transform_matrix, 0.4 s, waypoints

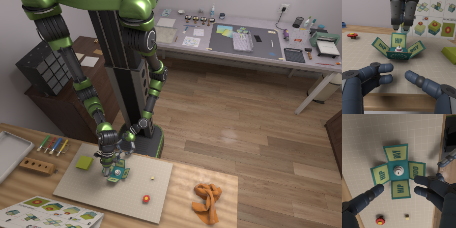R 501 124 916, 0 -1 -100, -100 2 0, 56, tips 0 -37 135, 12 36 136, -12 36 136. L 391 126 854, 94 -4 -35, -4 -100 -1, 20, tips 0 19 130, 12 -18 131, -12 -18 130. Base. Camera 794 527 1940, -58 -13 -81, -22 98 0
right matrix: -0.018 -1.000 0.000 0.501 -1.000 0.018 -0.005 0.124 0.005 0.000 -1.000 0.916; gripper: 0.056; thumb: 0.000 -0.037 0.135; index: 0.012 0.036 0.136; middle: -0.012 0.036 0.136
left matrix: 0.352 -0.045 0.935 0.391 -0.026 -0.999 -0.038 0.126 0.936 -0.011 -0.353 0.854; gripper: 0.020; thumb: 0.000 0.019 0.130; index: 0.012 -0.018 0.131; middle: -0.012 -0.018 0.130
base: 0.000 0.000 0.000

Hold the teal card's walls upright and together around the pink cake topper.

right matrix: -0.017 -1.000 0.000 0.501 -1.000 0.017 -0.005 0.124 0.005 0.000 -1.000 0.915; gripper: 0.057; thumb: 0.000 -0.037 0.134
left matrix: 0.237 -0.027 0.971 0.390 -0.047 -0.999 -0.016 0.125 0.970 -0.042 -0.238 0.846; thumb: 0.000 0.019 0.129
